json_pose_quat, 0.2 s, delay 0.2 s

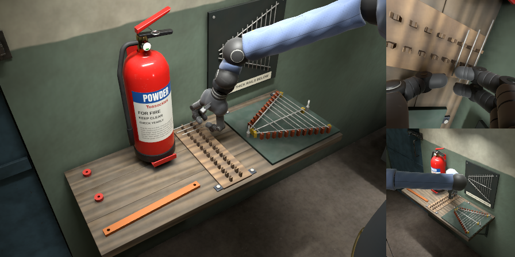R 690 -686 56, 35 -12 -93, 88 -30 37, 10, tips 0 -17 158, 15 15 160, -15 15 160. Base. Camera 289 333 925, 31 -71 -63, -92 -39 -2
{"arm": {"position": [0.690, -0.686, 0.056], "rotation": [0.153, 0.799, 0.571, 0.107], "gripper": 0.010, "thumb": [0.000, -0.017, 0.158], "index": [0.015, 0.015, 0.160], "middle": [-0.015, 0.015, 0.160]}, "base": [0.000, 0.000, 0.000]}

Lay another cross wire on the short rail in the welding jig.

{"arm": {"position": [0.725, -0.668, 0.044], "rotation": [0.200, 0.856, 0.465, 0.105], "thumb": [0.000, -0.016, 0.158], "index": [0.015, 0.016, 0.160]}}
